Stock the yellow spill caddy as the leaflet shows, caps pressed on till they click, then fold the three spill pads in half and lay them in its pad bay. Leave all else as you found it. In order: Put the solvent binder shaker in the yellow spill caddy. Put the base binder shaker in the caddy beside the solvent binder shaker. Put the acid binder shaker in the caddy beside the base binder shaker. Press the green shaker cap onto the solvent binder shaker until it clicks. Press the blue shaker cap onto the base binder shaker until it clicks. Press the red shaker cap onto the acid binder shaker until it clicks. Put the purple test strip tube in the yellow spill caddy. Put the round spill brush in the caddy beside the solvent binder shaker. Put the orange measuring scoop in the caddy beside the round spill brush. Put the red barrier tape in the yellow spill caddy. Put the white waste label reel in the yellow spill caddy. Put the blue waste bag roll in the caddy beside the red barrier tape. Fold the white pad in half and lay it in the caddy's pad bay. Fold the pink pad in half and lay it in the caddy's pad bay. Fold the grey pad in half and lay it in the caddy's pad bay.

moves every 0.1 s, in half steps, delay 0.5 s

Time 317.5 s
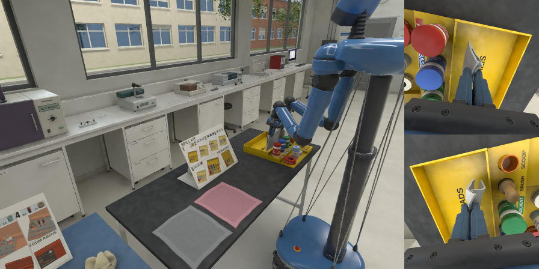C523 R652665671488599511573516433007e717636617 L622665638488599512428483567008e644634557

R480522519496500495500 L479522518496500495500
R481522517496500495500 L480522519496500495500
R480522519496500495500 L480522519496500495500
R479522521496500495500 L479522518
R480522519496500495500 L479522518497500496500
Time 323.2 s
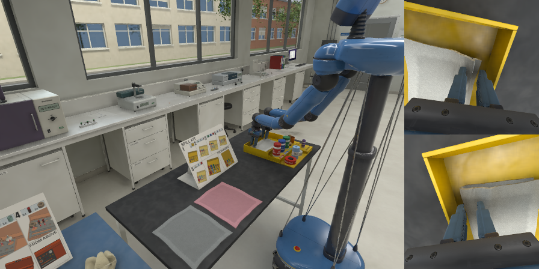C523 R627693694495600505573507433022e691627640 L597693661495600505427493568021e629618586

R528456474503500502500 L528458474503500504500
R526458473503500502500 L527458476
R526458473 L527458476502500501500
R527460476501500503500 L525460475503500502500
R521466482501500503500 L521466479
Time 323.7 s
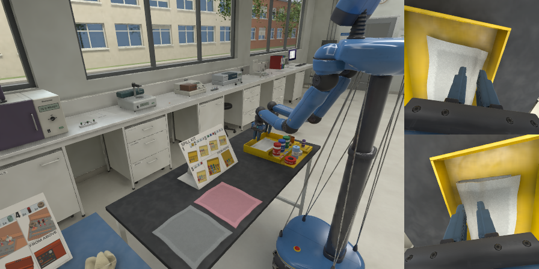C523 R632679690493600506573509433022e696630636 L602679657493600507427490567021e632623579

R515476485502500501500 L517476486501500503500
R507488492 L508488493
hold
hold
R499500502
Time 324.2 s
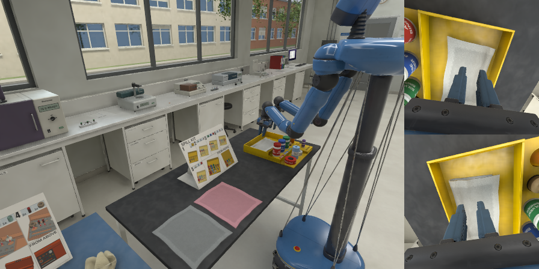C523 R640668683490599509573513433022e703633629 L609668650491599510427487567021e637628571

hold
hold
hold
R503498499
hold
